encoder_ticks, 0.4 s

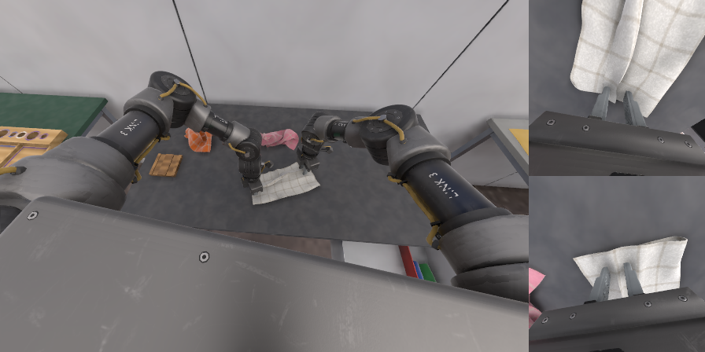R joints 79 -6 -134 50 -48 16 -148, 588 -74 815, 0 1 -100, -83 -56 0, 26. L joints 79 13 -125 96 -53 -15 116, 435 130 816, 0 0 -100, -83 -56 0, 26. Torso joints 845. Base. Head 12 60. Camera 114 13 1524, 49 10 -87, 21 -98 0
2942,1980,526,2614,1497,2234,368,26,2946,2193,623,3144,1444,1881,3369,26,845,0,0,2048,2185,2731

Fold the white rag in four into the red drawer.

2934,1960,514,2568,1497,2261,358,36,2945,2202,621,3127,1453,1892,3345,36,844,0,0,2048,2185,2731
